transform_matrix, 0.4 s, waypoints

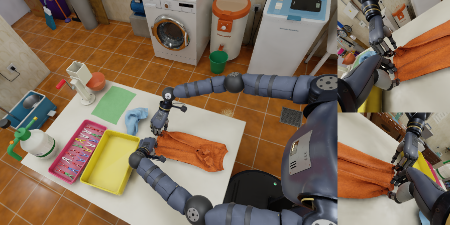R 673 -63 922, 0 9 -100, 26 96 8, 23, tips 15 27 124, 21 66 125, 4 66 125, -12 66 121, -27 68 109. L 678 47 917, 0 -8 -100, -26 96 -8, 23, tips 15 -28 125, 21 -66 126, 4 -66 125, -13 -66 121, -28 -68 109. Base. Camera 357 332 1879, 29 -45 -84, -92 -36 -12
right matrix: -0.965 0.261 -0.004 0.673 0.259 0.962 0.088 -0.063 0.027 0.084 -0.996 0.922; gripper: 0.023; thumb: 0.015 0.027 0.124; index: 0.021 0.066 0.125; middle: 0.004 0.066 0.125; ring: -0.012 0.066 0.121; little: -0.027 0.068 0.109
left matrix: -0.967 -0.256 0.001 0.678 -0.255 0.963 -0.084 0.047 0.021 -0.081 -0.996 0.917; gripper: 0.023; thumb: 0.015 -0.028 0.125; index: 0.021 -0.066 0.126; middle: 0.004 -0.066 0.125; ring: -0.013 -0.066 0.121; little: -0.028 -0.068 0.109
base: 0.000 0.000 0.000

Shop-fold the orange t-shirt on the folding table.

right matrix: -0.966 0.260 -0.003 0.674 0.259 0.962 0.087 -0.062 0.026 0.083 -0.996 0.896; gripper: 0.024; little: -0.027 0.068 0.110
left matrix: -0.966 -0.257 0.000 0.678 -0.256 0.963 -0.083 0.046 0.021 -0.081 -0.997 0.897; middle: 0.004 -0.066 0.126; ring: -0.013 -0.066 0.122
